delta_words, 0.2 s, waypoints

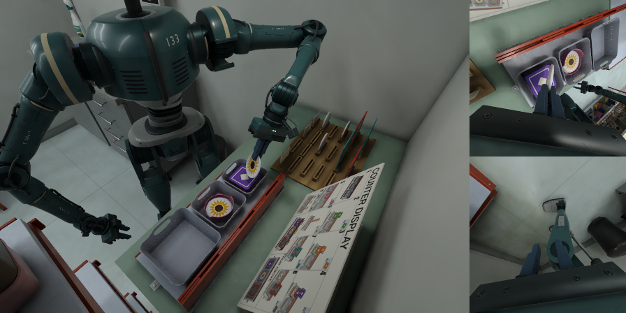R -508 943 473, 33 91 24, -43 -8 90, 30. L 54 527 520, -36 89 -27, -87 -43 -25, 4. Base. Camera 1509, -2 71 70, 100 3 0

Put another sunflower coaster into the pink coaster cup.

R right 0 L left 32 down 3 near 25 tipnear 1 ccw 8 tipleft 5 close 4
